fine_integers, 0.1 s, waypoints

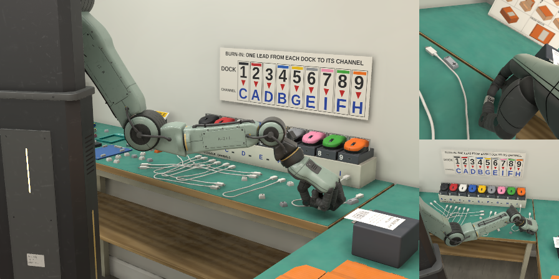R 125 -685 8, 22 -7 -97, -32 -95 0, 4, tips 22 38 129, 24 70 131, 8 53 77, -14 50 68. Base. Camera -1298 -672 552, 95 20 -24, 21 -98 0
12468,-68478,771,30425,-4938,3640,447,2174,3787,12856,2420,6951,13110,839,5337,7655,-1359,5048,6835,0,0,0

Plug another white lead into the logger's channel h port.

12427,-68282,771,30816,-2671,3797,0,2239,4475,12556,2531,6257,12766,839,5341,7639,-1357,5052,6818,21,0,8
